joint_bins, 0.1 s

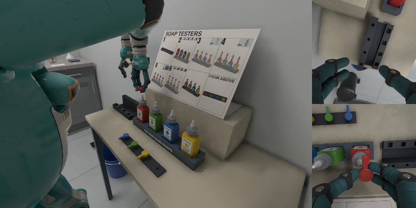R joints 115 21 -90 74 -69 79 151, 450 91 201, 0 0 -100, -21 98 0, 15, tips 0 -16 145, 12 15 146, -12 19 147. L joints 92 76 -73 101 -79 89 -110, 464 289 221, 0 -1 -100, -91 -42 0, 50, tips 0 34 145, 12 -33 146, -12 -33 147. Torso joints 479. Base. Camera 205 -490 427, 43 78 -44, 87 -48 0

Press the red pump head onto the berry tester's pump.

128 129 128 130 128 128 129 1 128 130 126 128 126 127 128 126 127 128 128 128 128 128 128 128 102 128 128 128 128 128 128 128 128 128 128 128 128 128
